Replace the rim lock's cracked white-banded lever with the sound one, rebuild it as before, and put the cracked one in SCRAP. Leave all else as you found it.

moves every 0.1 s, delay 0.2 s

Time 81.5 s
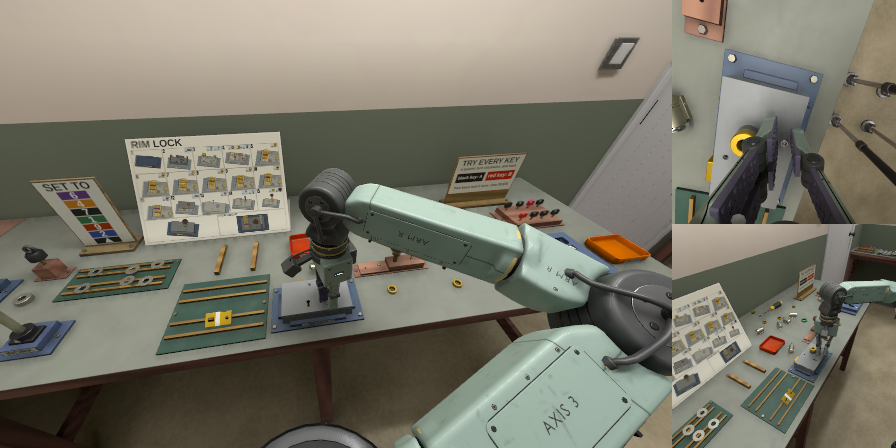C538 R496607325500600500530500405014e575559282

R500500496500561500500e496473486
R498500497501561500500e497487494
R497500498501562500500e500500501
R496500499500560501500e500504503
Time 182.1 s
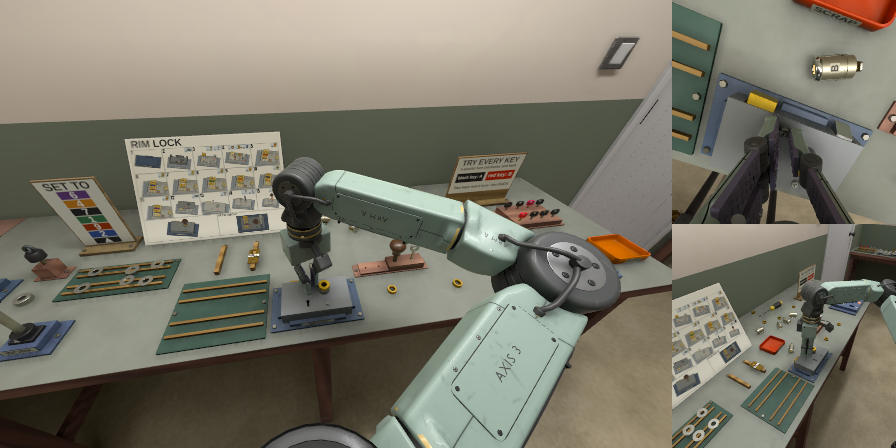C538 R484608336500600500591500542009e566560298

R497500500500562500500
R497500501500561500497e496490499
R497500502500561500500e498500503
R497500502500562500500e498502504
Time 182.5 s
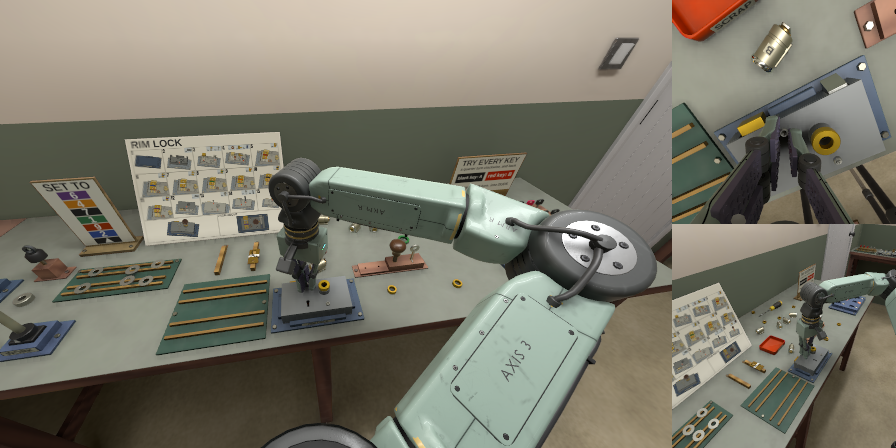C538 R483608336500600500585500448008e564549295

R498500503500561500500e499504504
R498500503500562500500e499500502
R499500503500561501500e498501502
R500500503500561500500e500497499
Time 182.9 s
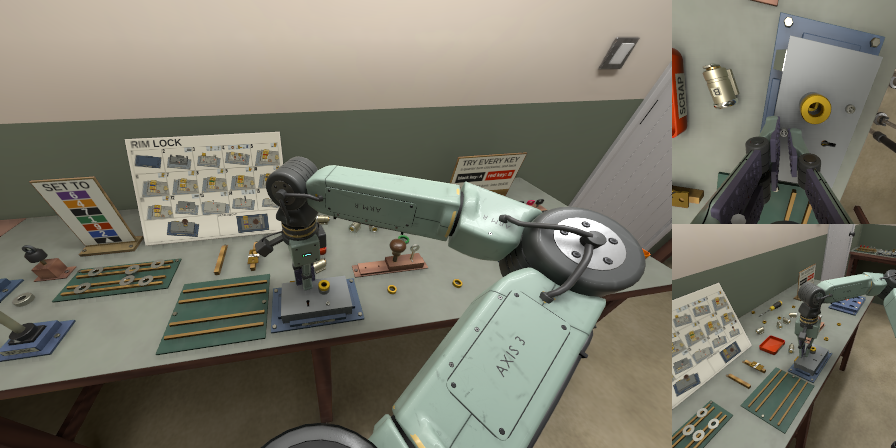C538 R482608337500600500523500403008e563549296

R501500503500561500500e501501500
R501500503501562500500e500499499
R502500503501561500500e502504500
R502500502500562500500e501499498
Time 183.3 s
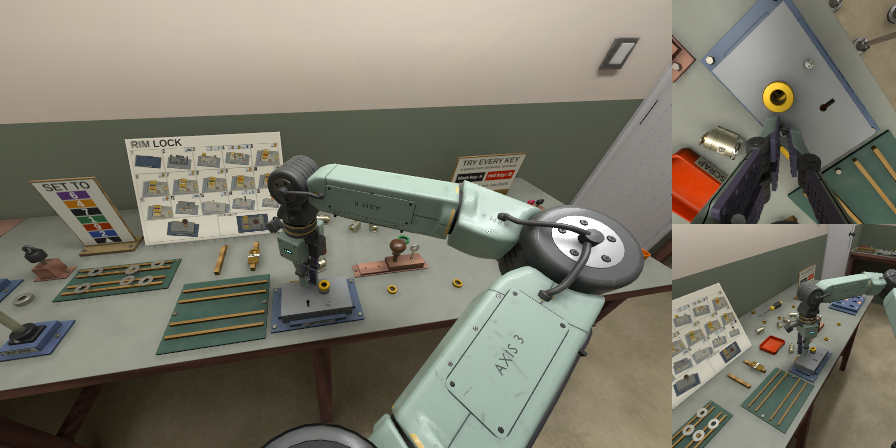C538 R483608338500600500439500421008e563549296

R503500502500561500500e502502499
R503500501500561500500e501497497
R503500500500562500500e503502498
R503500500501553500506e502499497
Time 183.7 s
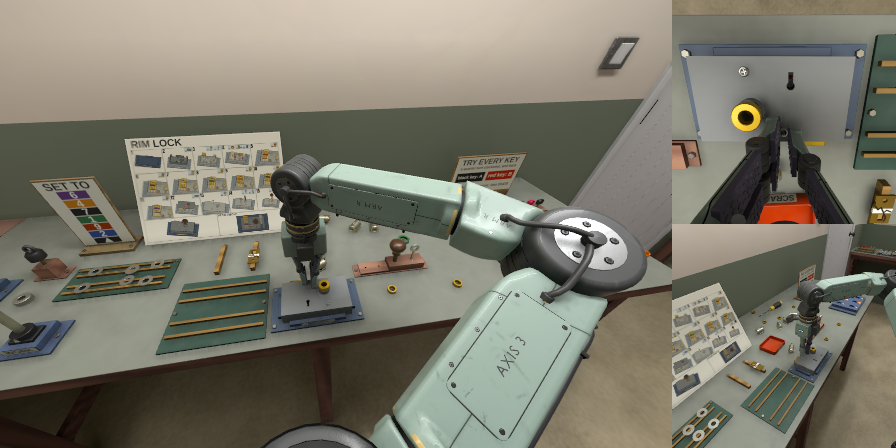C538 R484608339500600499400500509008e563549296

R501500501501512500500
R498500502500468500500
R497500503500444500500
R496500502500438500500
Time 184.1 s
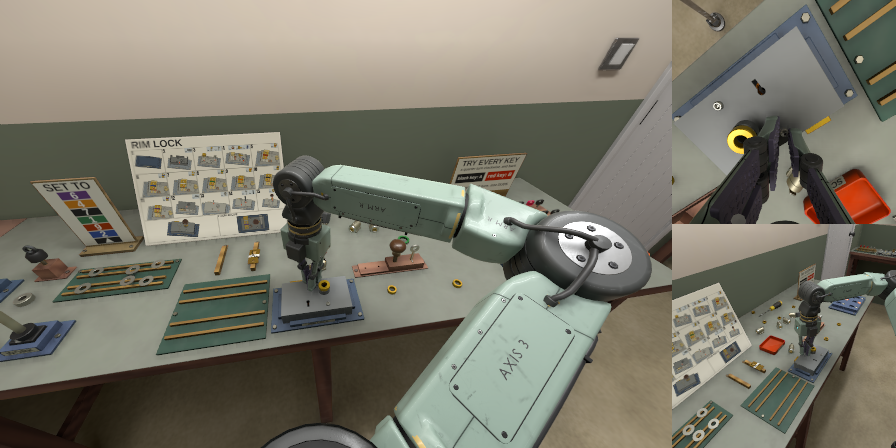C538 R484608339500600500405500530013e564552296

R496500499500436500500
R497500497500438500500
R498500497500438500500e500507503
R498500497500440500500
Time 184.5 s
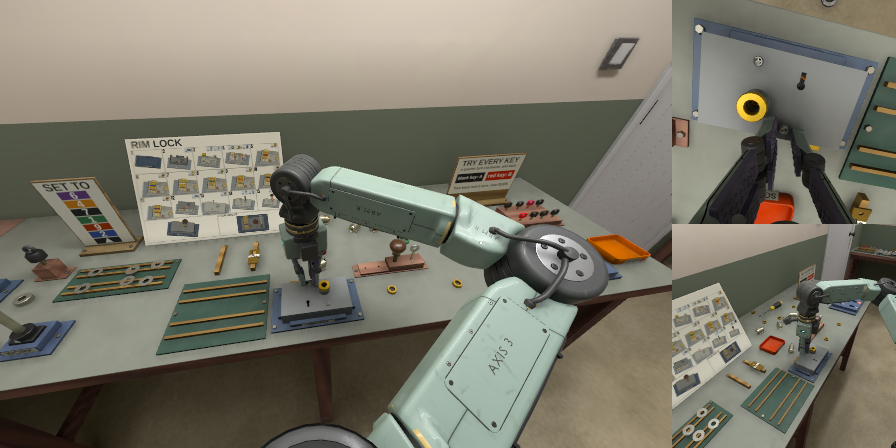C538 R483608339500600500418500443014e564561301

R498500496500438500500e501496498
R499501496500439500500e501500499
R501500497500438500500e501496497
R500500497500439500500e501501499
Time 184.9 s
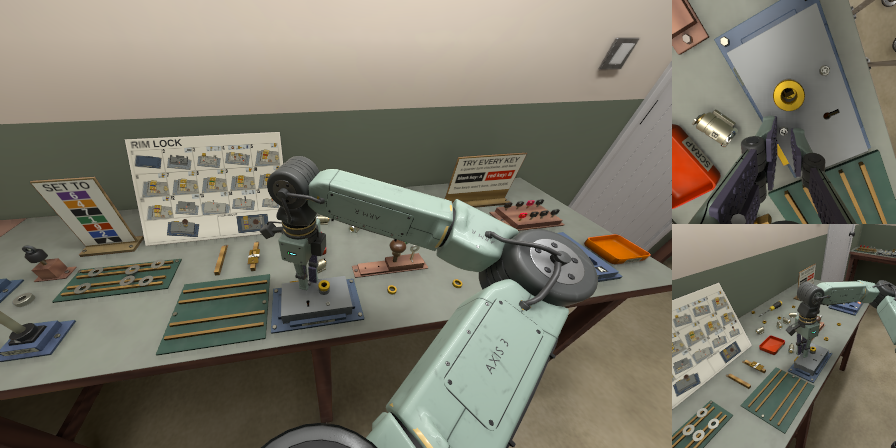C538 R482608337500600500480500402014e563561301

R501500497500438500500e502501498
R502499497500439500500e502501498
R503500498500439500500e502499497
R503500499500440500500e502499497
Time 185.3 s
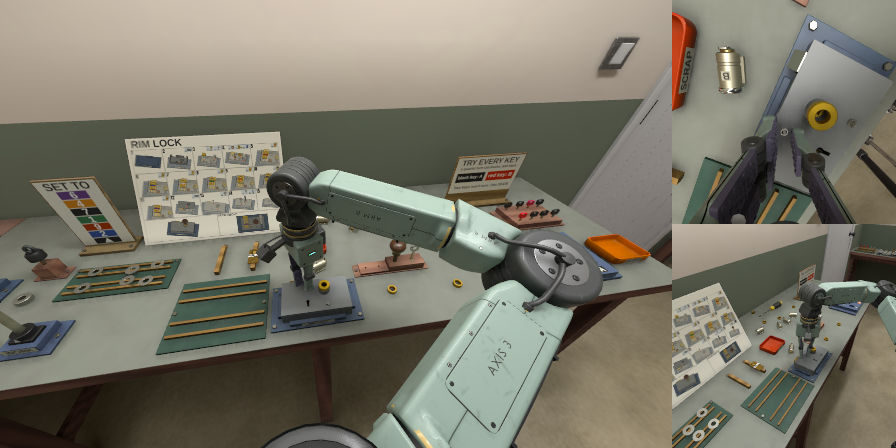C538 R483607336500600500573500431014e564561300

R503500501500439500500e502499497
R503500502500439500500e501499498
R503500501500439500500
R504500499500443500500
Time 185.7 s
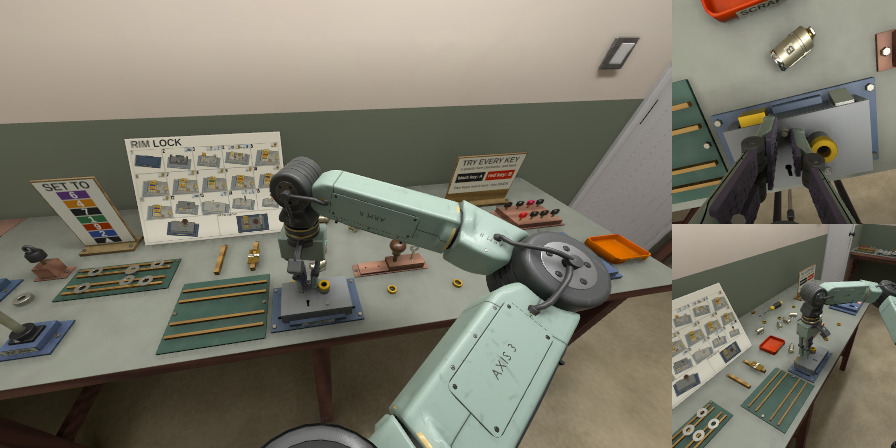C538 R484607336500600500599500512014e565560299

R502500499500464500500
R501500500500486500500
hold
hold
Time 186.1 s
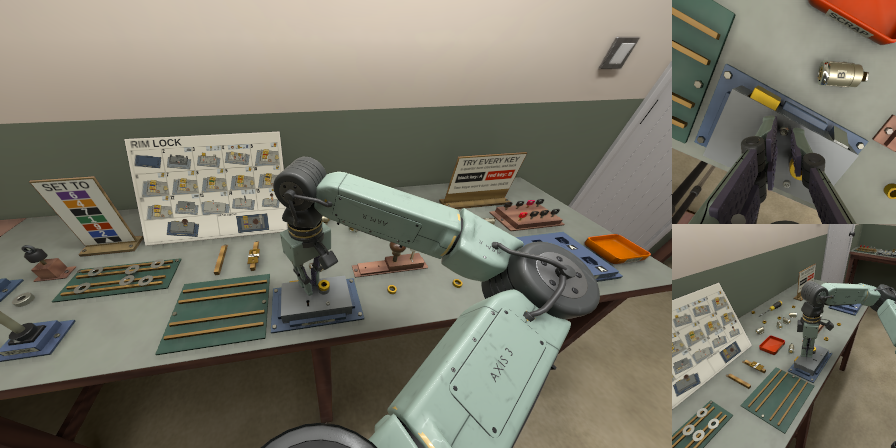C538 R485607336500600500579500562014e565566299

R498500499500525499493
R497500499500550499500e499478495
R497500499500561500500
R497500499500561501500
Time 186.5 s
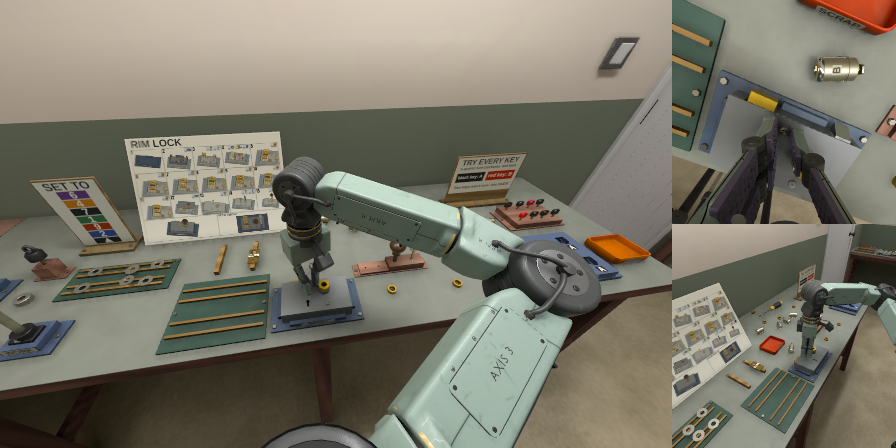C538 R484607336500600500590500543011e565564299

R497500500500561500500
R497500501500561500497e495472493
R497500502500560500500e496480495
R497500502500561500500e497491499
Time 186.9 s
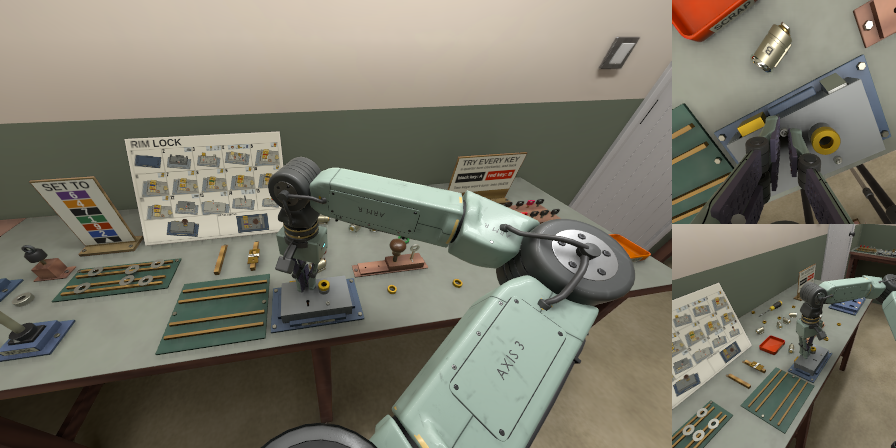C538 R483607336500600500590500457008e564554297

R498500503500562500500e499503503
R498500503500563500500e499500502
R499500503500562500500e500502502
R500500503500561500500e500497499
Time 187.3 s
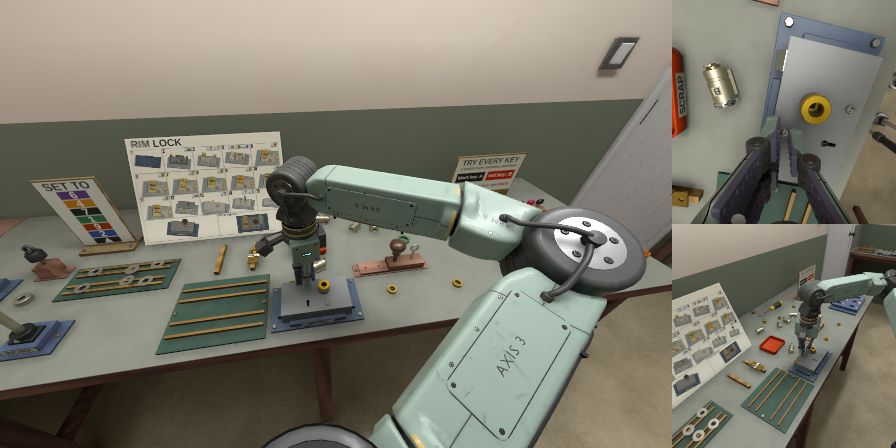C538 R482608337500600500512500401008e563549296

R501500503500562500500e501501500
R501500503501561500500e501499499
R502500503501562500500e502504500
R502500502500561500500e501499498
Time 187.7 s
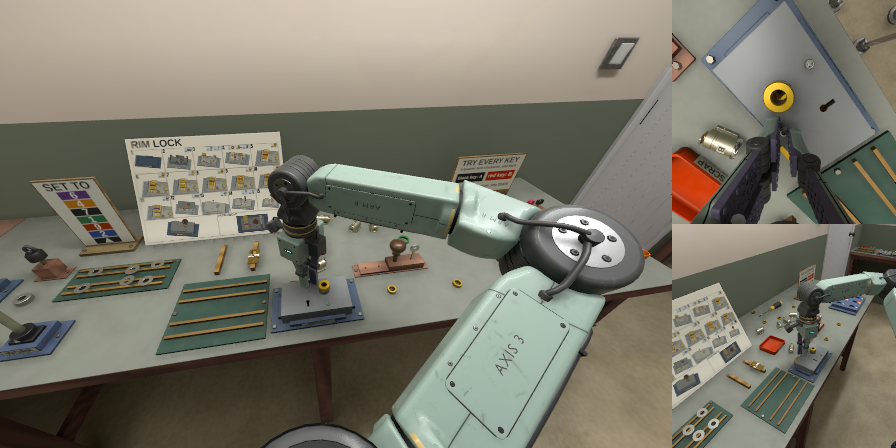C538 R483608338500600499439500421008e563549296

R503500502500561500500e502502499
R503500501500562500500e502497496
R503500500501562500500e503501497
R503500500501553500506e502500497
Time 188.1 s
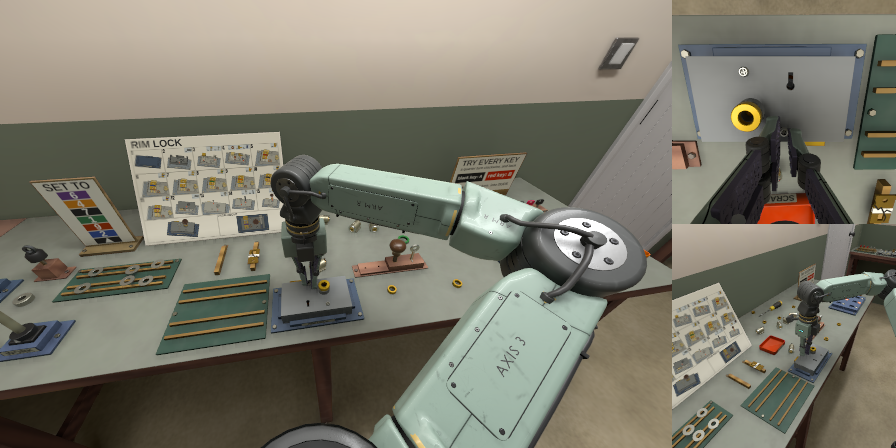C538 R484608339500600500400500498008e563550296

R501500501500512500500
R499500501500467500500
R496500502500444500500
R496500501500439500500
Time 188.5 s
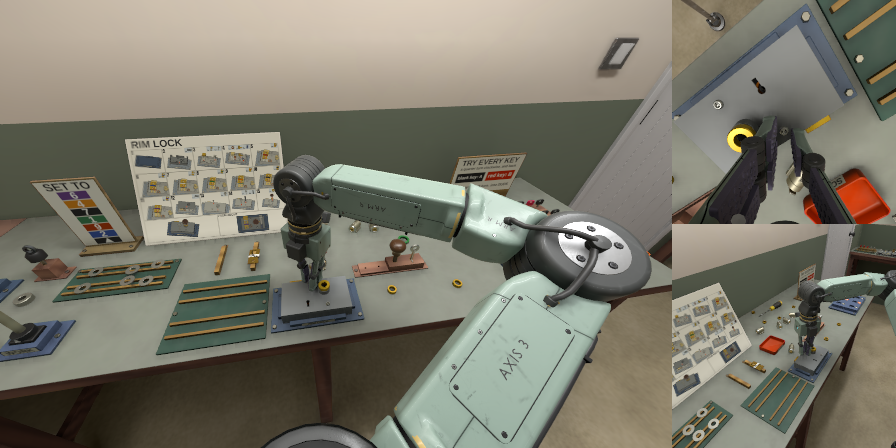C538 R484608339500600500404500529014e564552296

R496500499500439500500
R497500497500438500500
R498500497500439499500e499506504
R498500497500439500500e499503502
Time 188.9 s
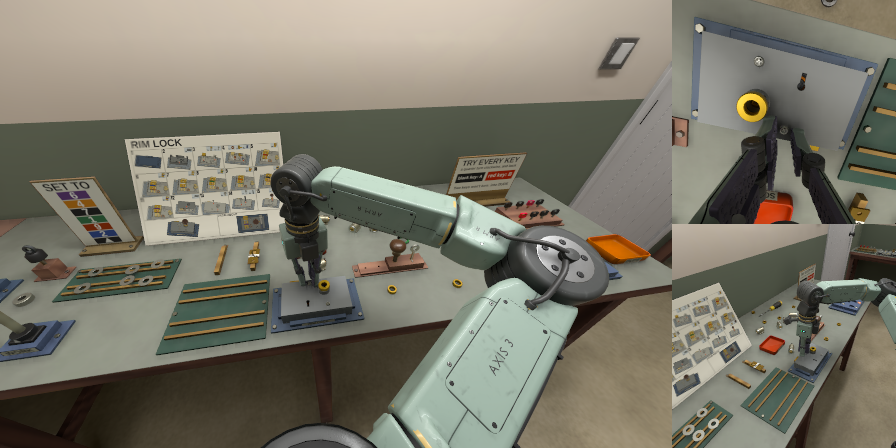C538 R483608339499600500417499444014e564561300

R498500497500438500500e501495498
R499500497500439500500
R500500496500437500500e501497498
R500500496500439500500e502500498
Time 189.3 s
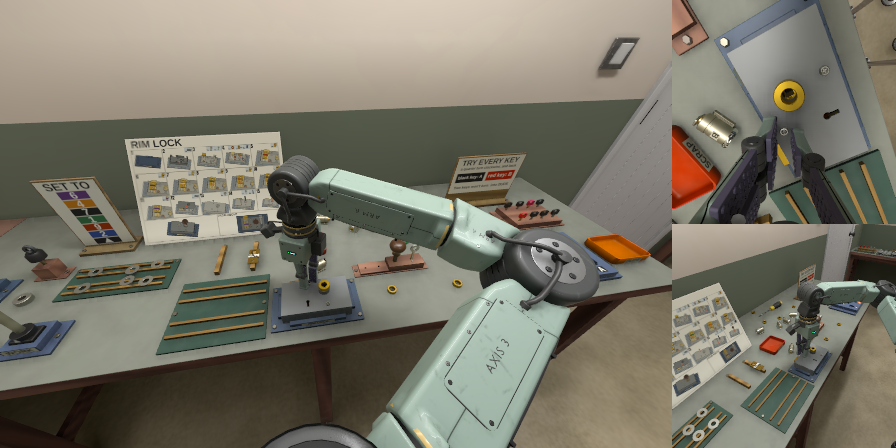C538 R482608337500600500480500402014e563561301

R502500497500438500500e502499497
R502500498500437500500e502501498
R503500498500437500500e502499497
R503500499500438500500e502499497
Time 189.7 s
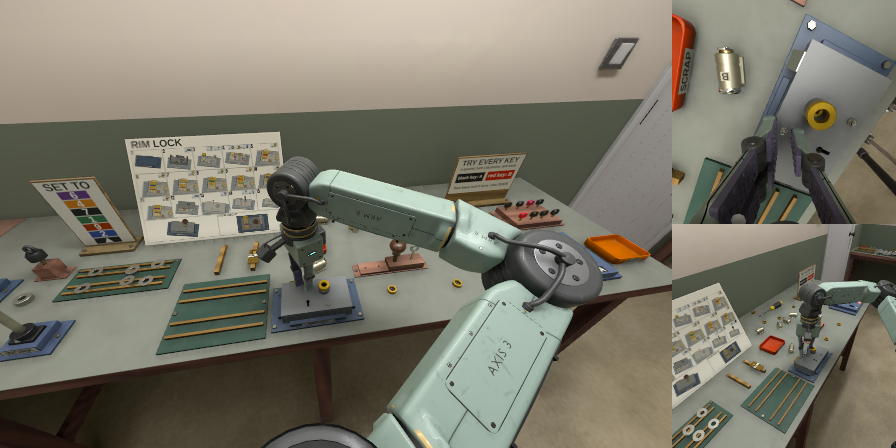C538 R483608336500600500572500430014e564561300

R503500500500438500500e502504499
R503500502500438500500e502500498
R503500501500439500500
R503500500500448500493
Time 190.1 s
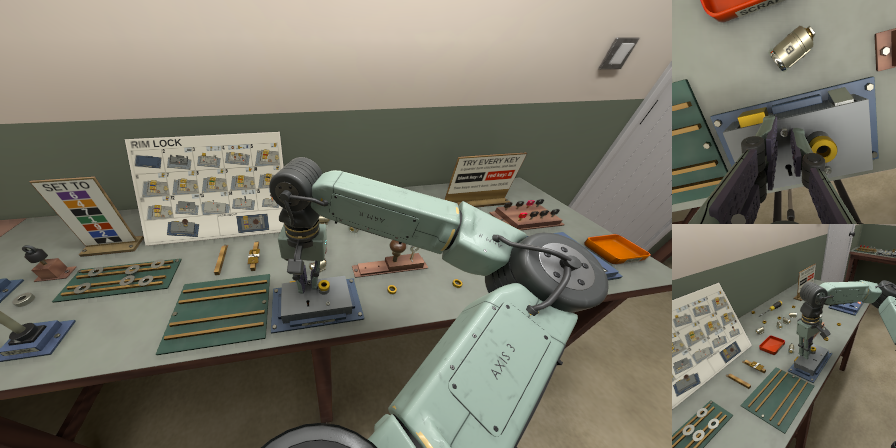C538 R484608336500600500599500513014e565561299

R501500499500488500500e501501499
R499500498500533500500
R497500498500556499500
R497500499500562500500
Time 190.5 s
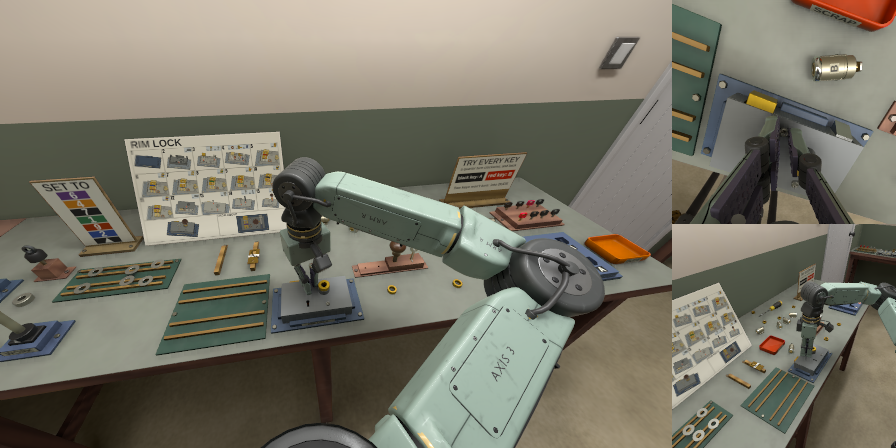C538 R484608336500600500594500533008e566561298

R497500500500562500497
R497500501500562500500
R497499502500561500500e495480496
R497499502500562500500e496489499
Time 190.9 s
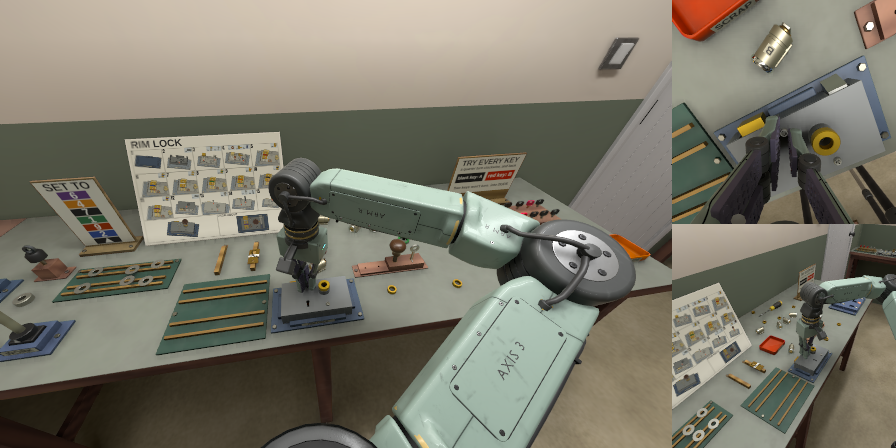C538 R483608336500600500590500457008e564554297

R498499503500562501500e498501502
R498499503500562501500e498499501
R499499503500562500500e499501502
R499499504500561500500e499498501
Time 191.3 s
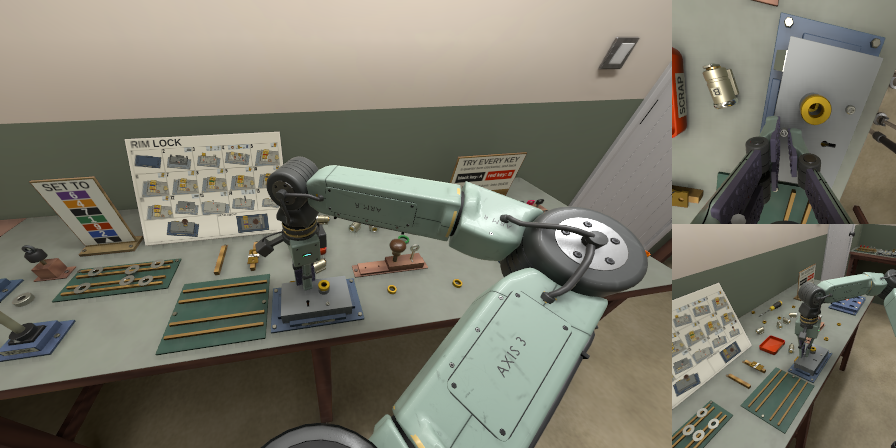C538 R482608337500600500511500401008e563549296

R500499504500562500500e501504502
R501500503501562500500e500498499
R502499503501561500500e502502499
R503499502500560500500e501497497
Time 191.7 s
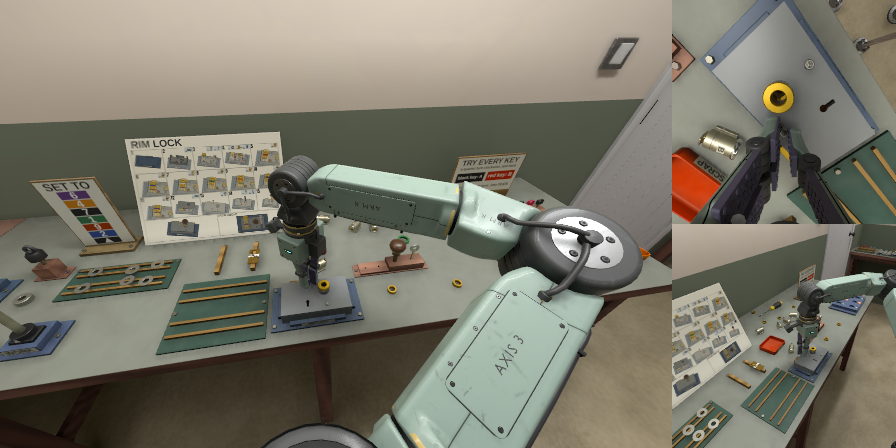C538 R483608338500600499438499421008e563549297

R503499502500561500500e501501499
R503499501500563500500e501496496
R504499501500562500500e502501498
R503499500500554500506e502499497
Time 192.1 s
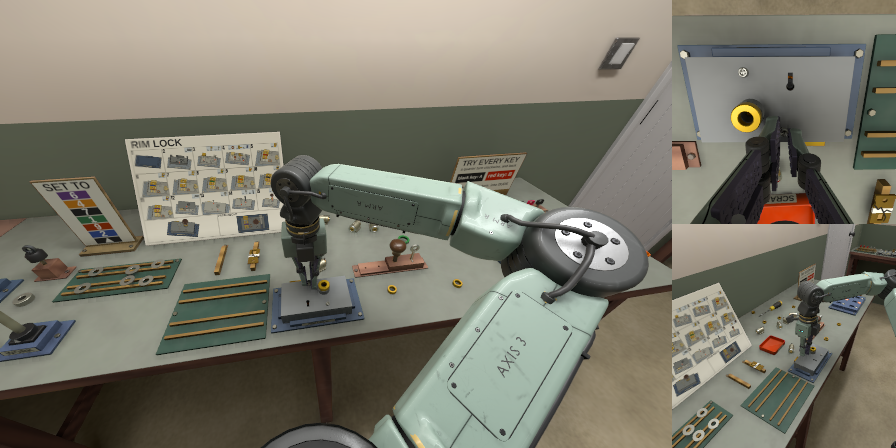C538 R484608339500600500400500497008e563549296

R501499501501512500500
R499500502501467499500
R497501502500444499500
R496500501500439500500
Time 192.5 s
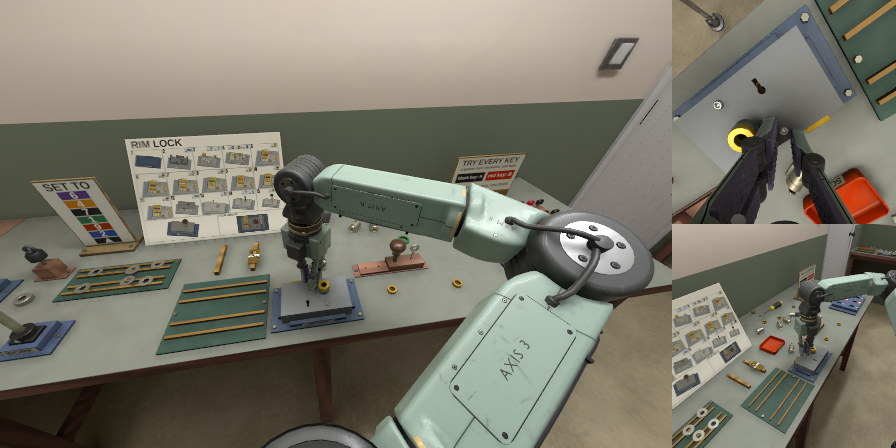C538 R484608339500600500404500529014e564552296

R496500499500439500500
R497500497500438500500
R498500497500437500500e499508504
R498500497500438500500
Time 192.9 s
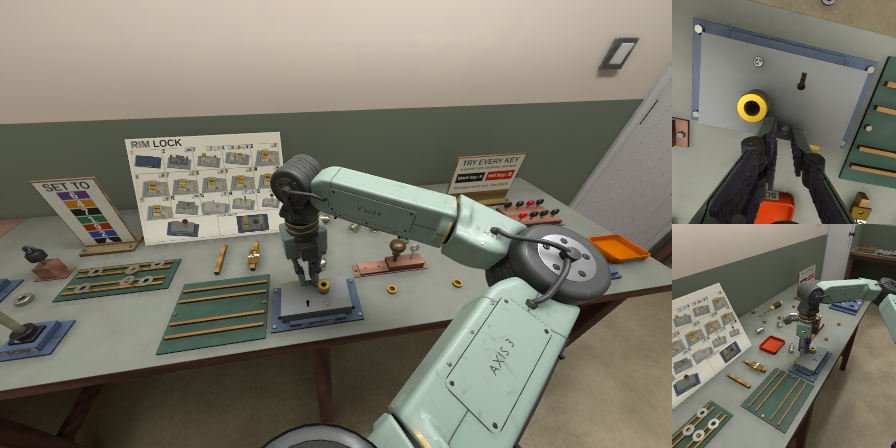C538 R483608339500600500411500454014e564558299

R498500496500439499500e500498500
R499501496500438500500e500499499
R500499497500438500500e501498498
R501499497500440500500e501500499
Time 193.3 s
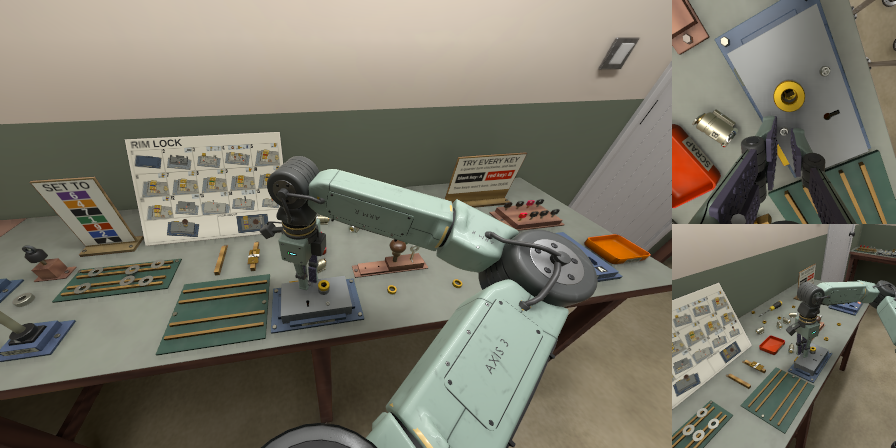C538 R482608337500600500492500400014e564561301

R501500497500438500500e501498498
R502501497500440500500e502499497
R503500498500438500500e502505499
R503499499500439500500e503500497
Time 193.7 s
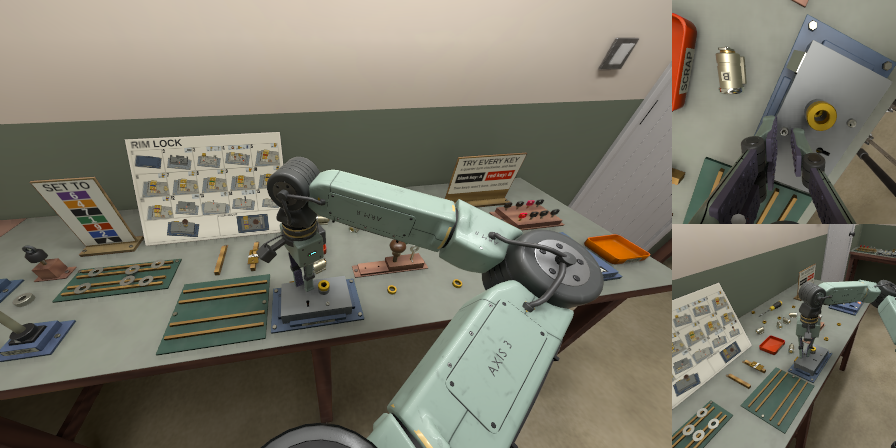C538 R482608336500600500564500423014e564561300

R503500501500438500500e502501498
R503500501500439500500e501496497
R503500501500440500500
R504500500500443500500e501512502
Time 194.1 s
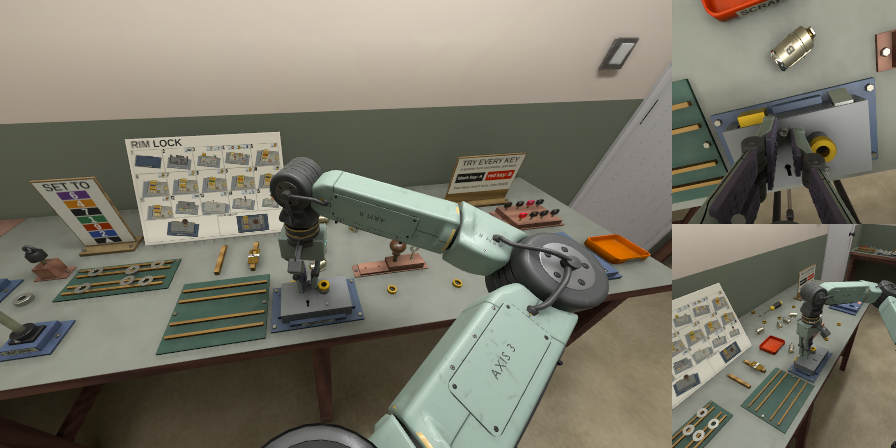C538 R484607336500600500599500512014e565561299

R502501500500463500500
hold
hold
hold
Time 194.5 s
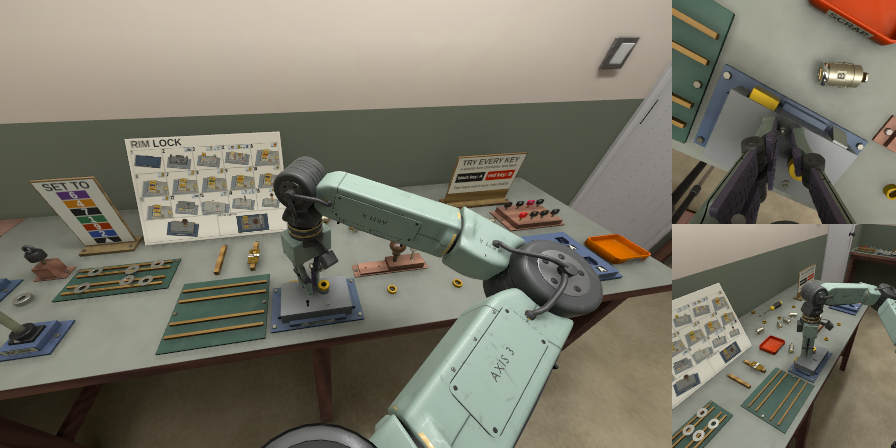C538 R485608336500600500578500562014e565564299

R499500499500525500493
R498500498500549500500
R497499499500561500500
R497500500500561500500
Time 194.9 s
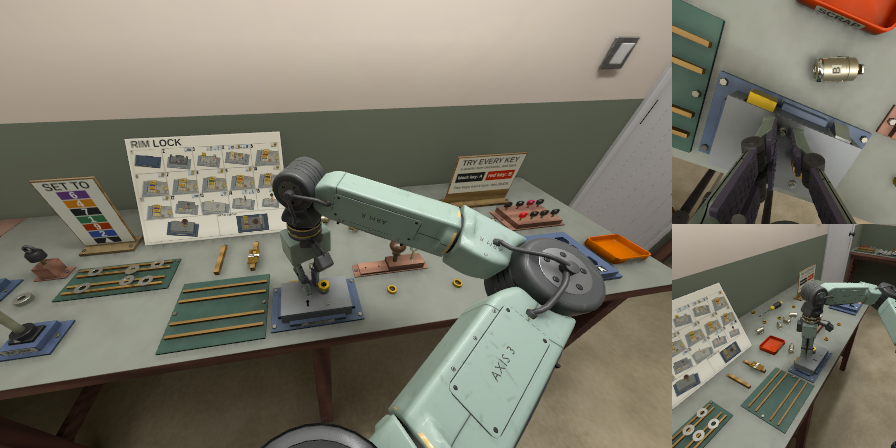C538 R484607336500600500595500532010e565561298

R497500501500562500500
R497500502500561500500e495471492
R498500502500560500497e496484497
R498500503500561500500e496492500
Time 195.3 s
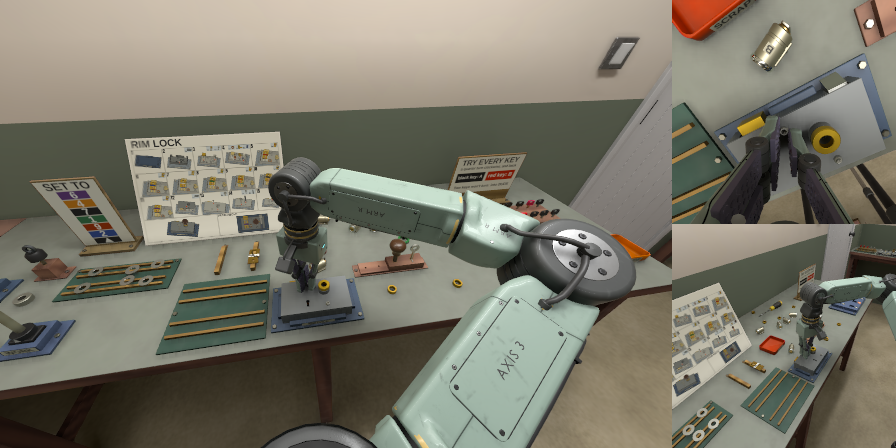C538 R483608336500600500590500456008e564554297

R499500503500561500500e498500502
R499500503500562500500e498498501
R500500504500562500500e499503503
R501500503500561500500e499498500
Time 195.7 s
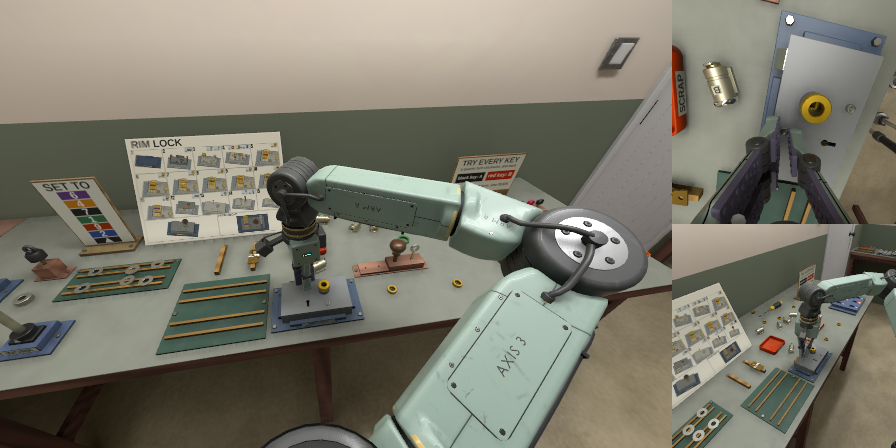C538 R482608337500600500523500403008e563549296

R502500503500561500500e499502501
R502500503500562499500e499496499
R503500502500562500500e501501499
R503500502500561500500e501501499
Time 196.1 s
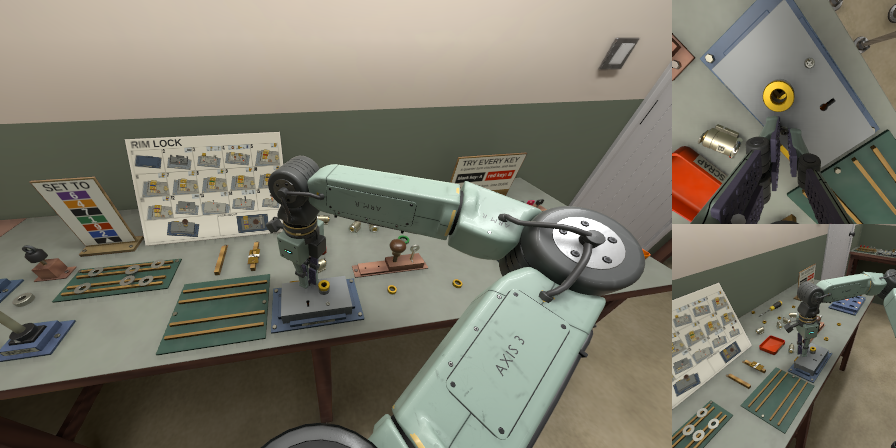C538 R482608338500600500431500428008e563549296

R504500501500562500500e502504499
R504500500500562500500e500499498
R503500499500561500500e502501498
R503500499500554500506
